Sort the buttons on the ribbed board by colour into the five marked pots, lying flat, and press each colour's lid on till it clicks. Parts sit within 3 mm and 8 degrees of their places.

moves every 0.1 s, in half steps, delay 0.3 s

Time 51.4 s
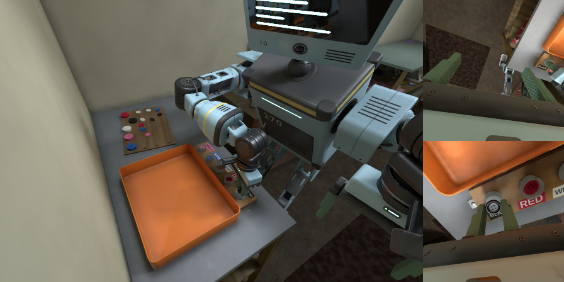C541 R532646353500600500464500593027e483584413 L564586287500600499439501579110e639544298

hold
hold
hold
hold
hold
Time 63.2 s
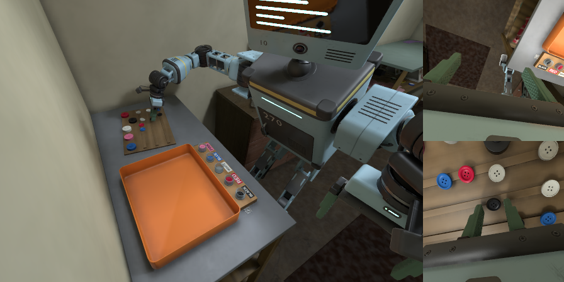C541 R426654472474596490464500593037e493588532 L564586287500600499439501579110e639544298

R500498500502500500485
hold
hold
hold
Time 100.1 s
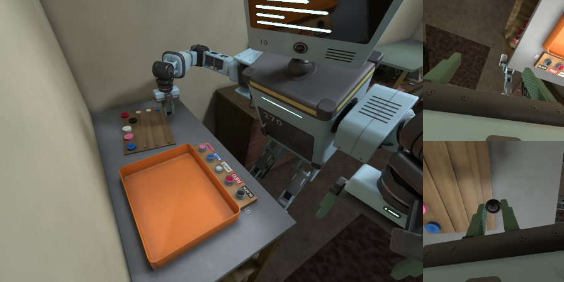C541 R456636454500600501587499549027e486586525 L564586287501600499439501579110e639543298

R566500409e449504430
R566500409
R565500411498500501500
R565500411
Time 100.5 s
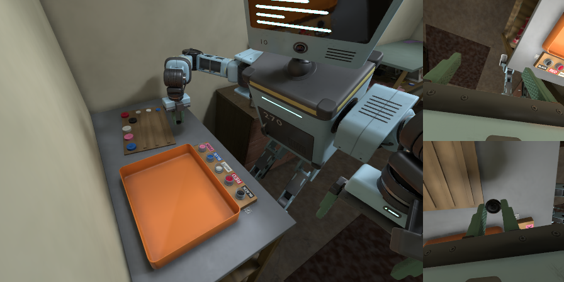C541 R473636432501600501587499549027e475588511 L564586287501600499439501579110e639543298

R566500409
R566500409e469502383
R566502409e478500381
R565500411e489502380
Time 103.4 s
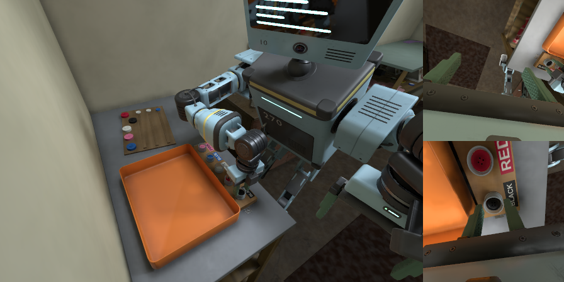C541 R532646353500600500587500549037e483596413 L564586287500600499439501579110e639544298

R491476510
R478466532
R461464556
R446470575
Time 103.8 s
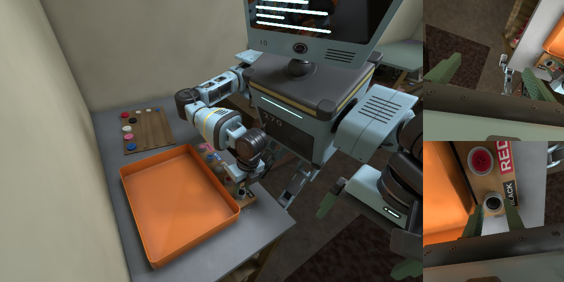C541 R532644354500600500587500549037e482593414 L564586287500600499439501579110e639544298

R440478586
R437486589
R437494589
R437498589
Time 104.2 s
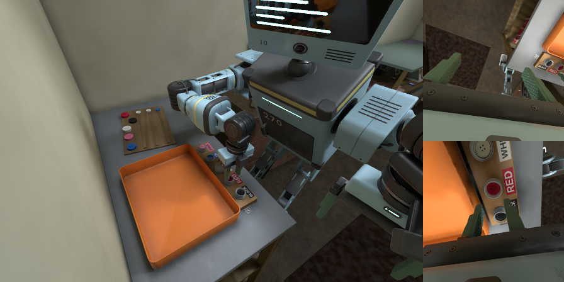C541 R521637368500600500587500549037e472591428 L564586287500600499439501579110e639544298

R437498589
R436500591
R437500589e490494617
R437500589e499490619
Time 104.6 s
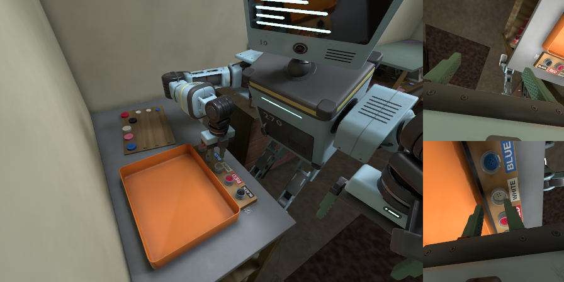C541 R507636388500600500587500549037e464591452 L564586287500600499439501579110e639544298

R437500589
R434502591
R434500591
R437500589
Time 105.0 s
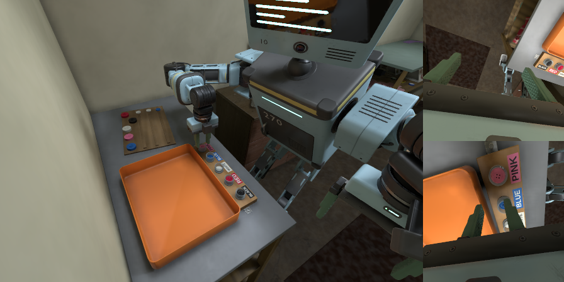C541 R494636407501600500587500549037e464590478 L564586287500600499439501579110e640543298

R437500589
R436500591502500500500
R436500591
R437500589
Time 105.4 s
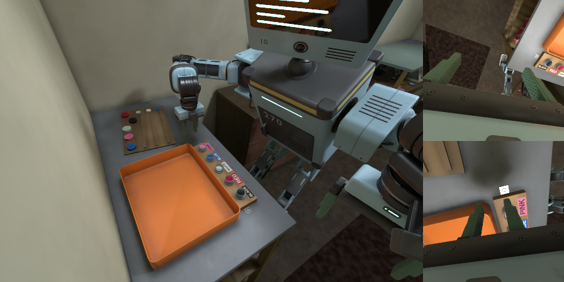C541 R479636426501600500587500549037e471589503 L564586287500600499439501579110e640543298

R437498589
R439500590
R439500590
R437500589
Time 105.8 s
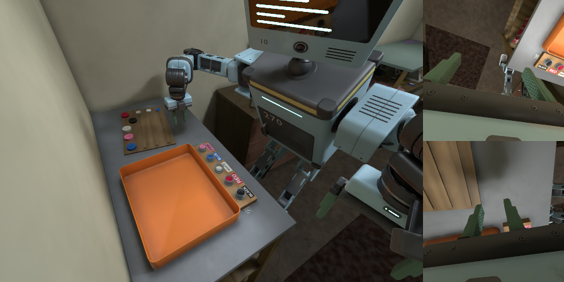C541 R465636446501600500587500549037e483587521 L564586287500600499439501579110e640543298

R437500589
R437502589e530498528
R437504589e524500520
R437508589e517500515
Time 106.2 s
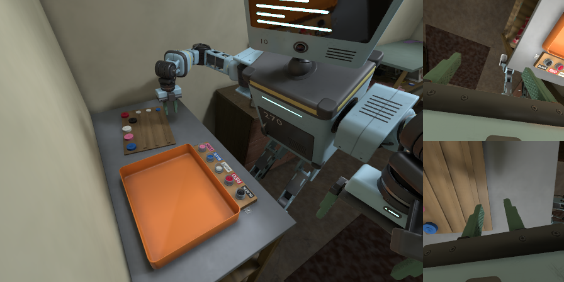C541 R452636465500600500587500549037e493584531 L564586287500600499439501579110e640543298

R437514587e510500509
R443524581
R449530572502500500500
R462538554
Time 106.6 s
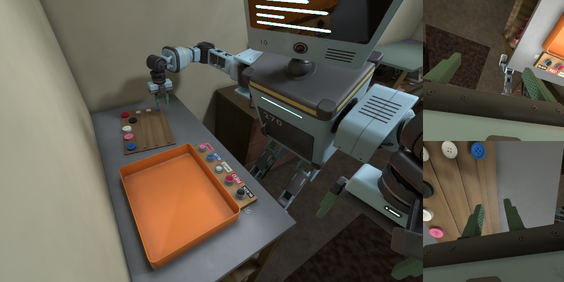C541 R438638484500600500587500549037e497584535 L564586287500600499439501579110e639543298

R473542535
R485534517
R496524507
hold
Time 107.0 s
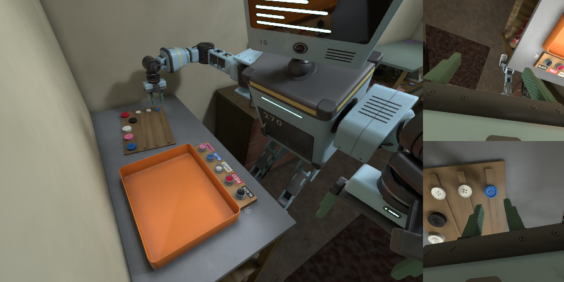C541 R429646497500600500587500549037e496585534 L564586287500600499439501579110e639544298

R500502500500500500500
hold
hold
R500514498
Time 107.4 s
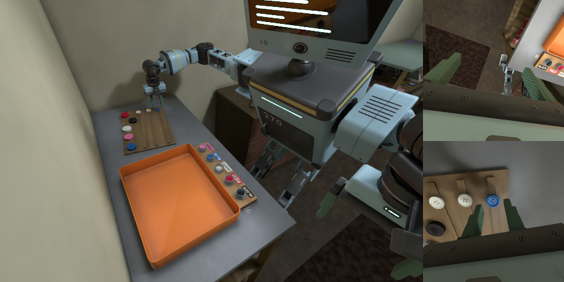C541 R428649498500600500587500549037e496585534 L564586287500600499439501579110e639544298

R500528498
R500530500
R500522500
R500512500
hold
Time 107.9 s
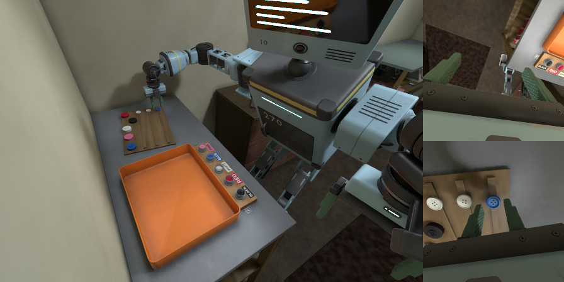C541 R428653497500600500587500549037e495585534 L564586287500600499439501579110e639544298

hold
R500500500500500500486
hold
hold
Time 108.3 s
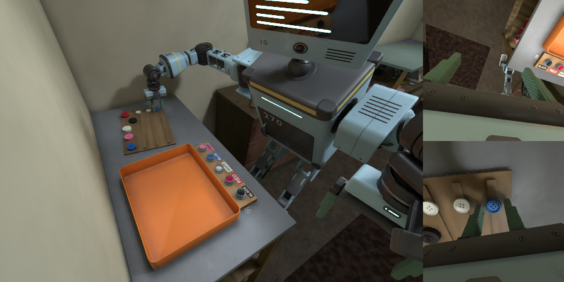C541 R428655497500600500587500549037e495585533 L564586287500600499439501579110e639544298

hold
hold
R500500500500500500495
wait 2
R500488498
R503472495
R513452483
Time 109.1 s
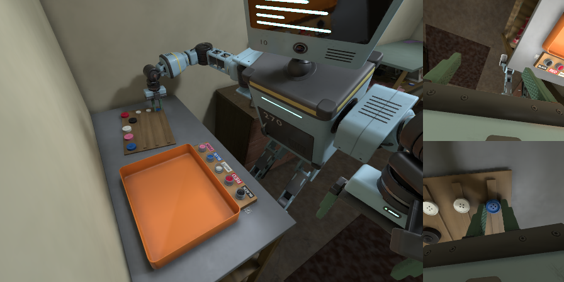C541 R428655497500600500587500549027e495585533 L564586287500600499439501579110e639544298

R524436469
R542438448
R555450429
R561466418
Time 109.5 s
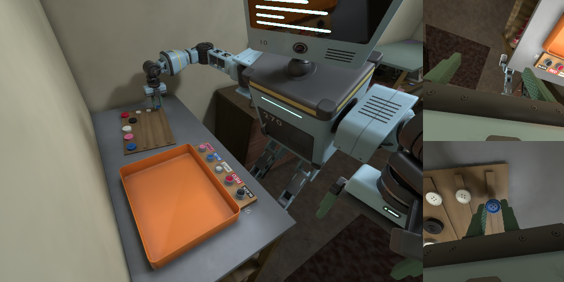C541 R431646494500600500587500549027e497584534 L564586287500600499439501579110e639544298

R564476415
R565488413
R565494413
R565498413
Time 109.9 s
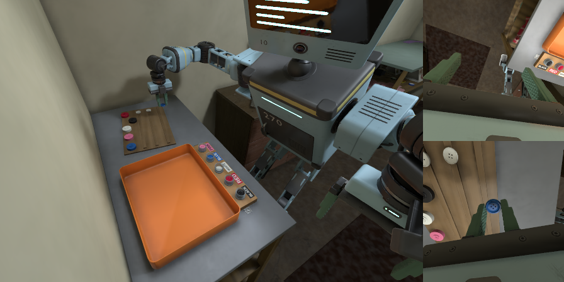C541 R444637477500600501587500549027e496583534 L564586287501600499439501579110e639544298

R567500413
R567500413
R565500413e452510453
R565502413e447506446
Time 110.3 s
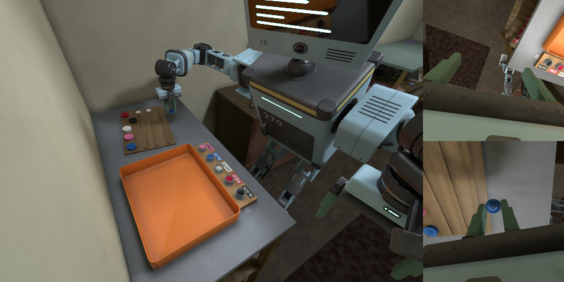C541 R460636456500600501587499549027e490585529 L564586287501600499439501579110e639544298

R565500411
R565500411500500502500
R567500413
R567502413498500500500
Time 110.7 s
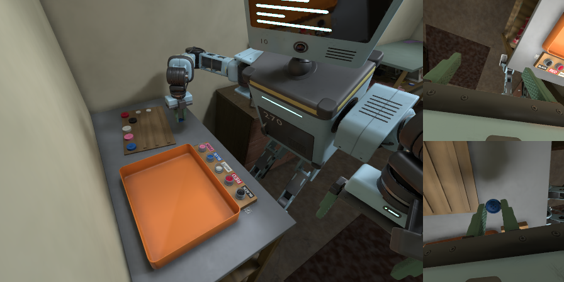C541 R473636440501600501587499549027e479587516 L564587287501600499439501579110e639544298

R565502413e455506398
R565506411e460504385
R565508413
R561514418
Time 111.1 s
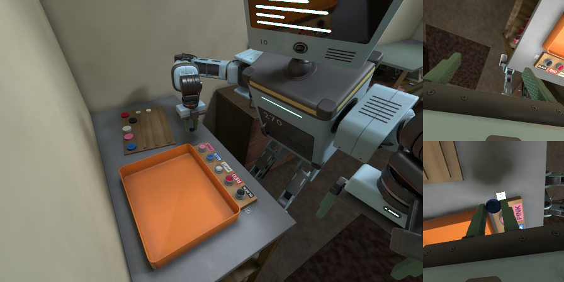C541 R487636421500600501587500549027e468590495 L564586287501600499439501579110e639543298

R556518425
R545526441
R533528457
R518526478
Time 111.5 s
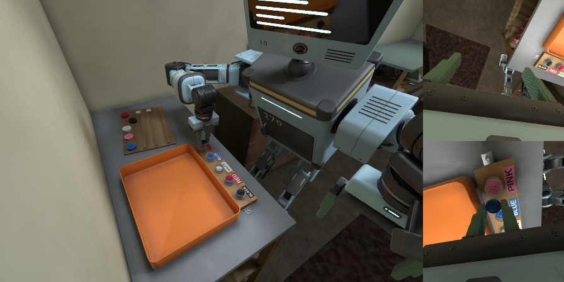C541 R501639404500600501587500549027e463592471 L564586287500600499439501579110e639544298

R507520489
hold
hold
R500500500
